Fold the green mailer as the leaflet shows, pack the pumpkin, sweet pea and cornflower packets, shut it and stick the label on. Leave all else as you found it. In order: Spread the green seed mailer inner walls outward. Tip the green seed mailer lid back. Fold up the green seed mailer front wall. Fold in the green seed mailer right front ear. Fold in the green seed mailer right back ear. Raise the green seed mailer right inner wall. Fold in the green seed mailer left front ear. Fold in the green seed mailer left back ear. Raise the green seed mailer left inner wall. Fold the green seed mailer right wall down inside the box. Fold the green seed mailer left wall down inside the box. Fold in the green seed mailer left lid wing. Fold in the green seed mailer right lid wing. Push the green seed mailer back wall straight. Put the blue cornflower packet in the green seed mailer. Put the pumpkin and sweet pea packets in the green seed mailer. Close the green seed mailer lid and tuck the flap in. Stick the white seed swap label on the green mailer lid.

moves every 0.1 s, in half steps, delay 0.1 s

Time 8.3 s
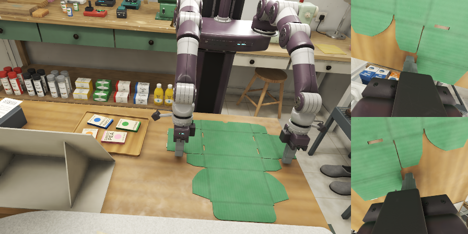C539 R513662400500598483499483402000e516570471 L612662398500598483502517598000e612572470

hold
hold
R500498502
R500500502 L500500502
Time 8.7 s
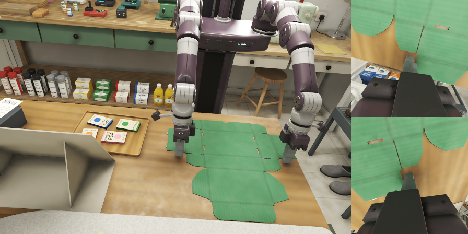C539 R513662400500598483499483402000e516570471 L612661398500598483502517598000e612571470

R500502504 L500502502
R500502504 L500502502
R500500502 L500500504
R500500502 L500502504
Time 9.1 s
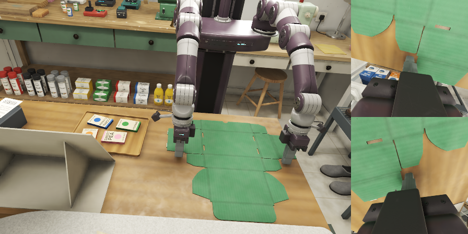C539 R513663400500598483499483402000e516570471 L612662398500598483502517598000e612573470

R500500502 L500502502
R500502502 L500504502
hold
hold
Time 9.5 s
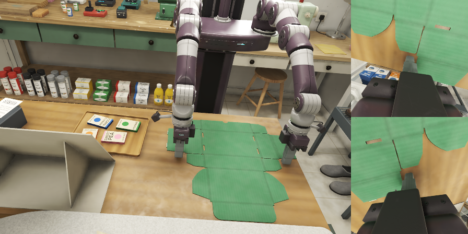C539 R513663400500598482499482402000e516572471 L612662398500598482502518598000e612574470

hold
R500504502 L500502502
hold
R500502502
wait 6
R500500510502500500500 L502500510502500500500
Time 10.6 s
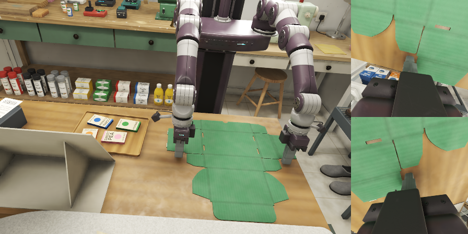C539 R513663400499598483499483402000e516572471 L612662398500598483502517598000e612574470

R498500516504500500500 L502500516504500500500
R497500522506500500500 L501500522506500500500
R497500528506500500500 L501500528508500500500
R497500534508500500500 L501500536508500500500
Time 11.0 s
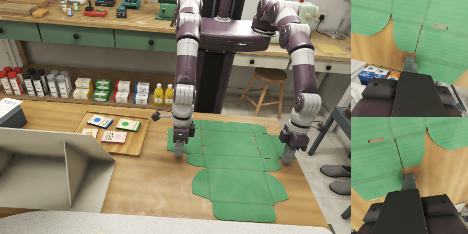C539 R513663402499599485499485401000e516570471 L612662400500599485502515599000e612572470

R499502538510500500500 L501500540510500500500
R501502540512500498500 L501502542512500500500
R501502544512500498500 L501502542512500498500
R501502546510502500500 L501502544510500498500
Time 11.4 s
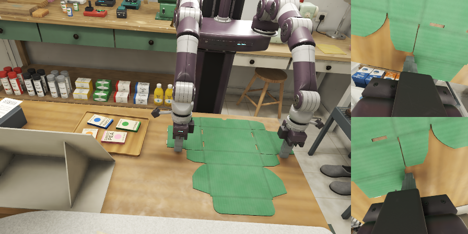C539 R512663408500600491499491400000e515566471 L612662407499600492502508600000e612567470

R501502548510502500500 L501502544508500500500
R501502548508500500500 L503502544506500500500
R501502546506500500500 L503502546506500500500
R501502544 L501502544
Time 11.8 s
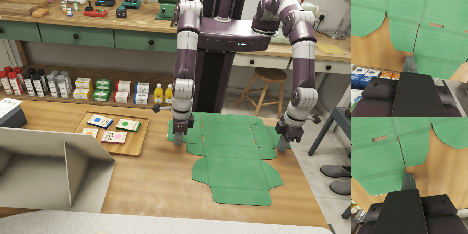C539 R513663417500600497498497400000e515560472 L612663415500600497502503600000e612561471

R501502544504500500500 L501502542504500500500
R501502546 L501502544
R501502544 L501502544
R501504544 L501502544
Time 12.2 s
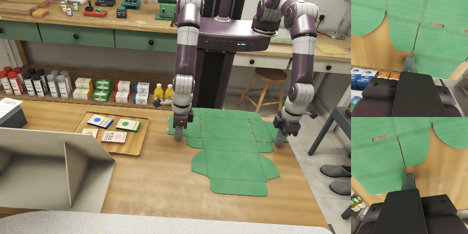C539 R513663425499600499498499400000e515553474 L612663423500600499502501600000e612555473

R501504544 L501502542
R501504546 L501502542
R501504546 L501502542
R501504546 L501502540
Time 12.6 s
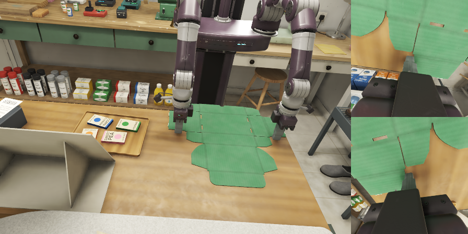C539 R513663433500600498498498400000e515548476 L613662431500600499502501600000e612550476

R501504544 L501502538
R501504536 L501504534
R501504530 L501504528502500500500
R502504520
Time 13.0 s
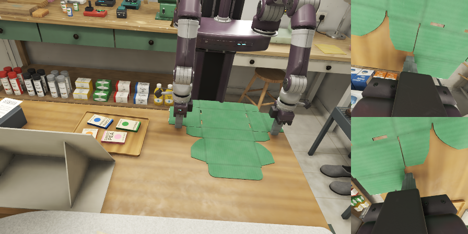C539 R513663441500600499498498400000e515545478 L613662438500600499502501600000e612546478

hold
L500504508
hold
R500502508502502500500 L500500508
R500492506 L500486506
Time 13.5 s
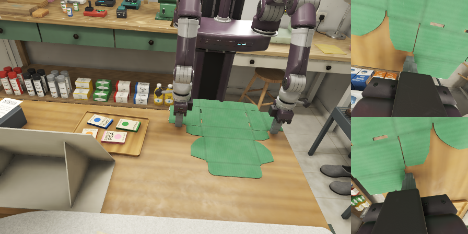C539 R513663442500600499498499400000e515544478 L613662439500600499502501600000e612546478

R502478498 L494468506500500500519
R507462478496500496500 L472460517
R509458462492498492500 L445468539500500500531
R513466442486498486500 L427482554
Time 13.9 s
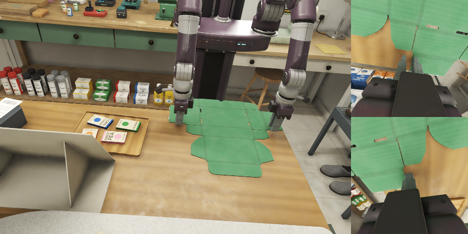C539 R514659441501600499497499400000e515541479 L610657442500600499502501600019e610541480

R522478427480500482500 L418492562502500500540
R524484421478500479500 L416496566502500500540
R524484419477500477500 L416498566500500502517
R524484421477500477500 L420502564
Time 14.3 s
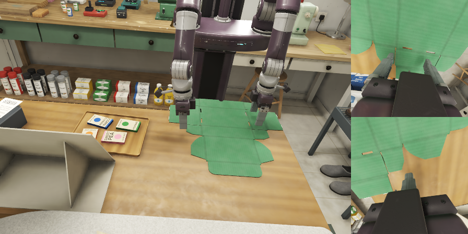C539 R518654426513598487497488401000e514542478 L594655454501600500502500600083e599535486

R524482421477500477500 L429510558
R526480421477500477500 L453522537
R526482421476500479500 L480532518
R524482421476500479500 L494526504
